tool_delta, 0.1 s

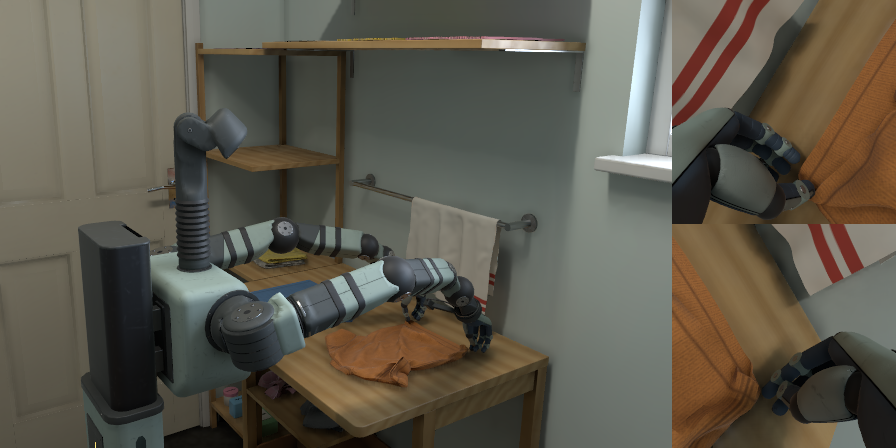R 352 702 1498, 2 100 -2, 69 1 72, 0, tips 12 51 96, 18 40 103, 4 35 99, -11 49 102. L 223 699 1685, -1 100 0, -92 -1 -39, 17, tips 13 -24 104, 18 -53 105, 3 -54 105, -10 -54 102. Base. Camera 726, 0 25 97, 100 -1 0

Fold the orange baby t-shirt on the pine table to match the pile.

R499500499500500500512t501473508i500514502m499516505r500506500 L498500498500500500508t500505500i500493500m500494500r500493500
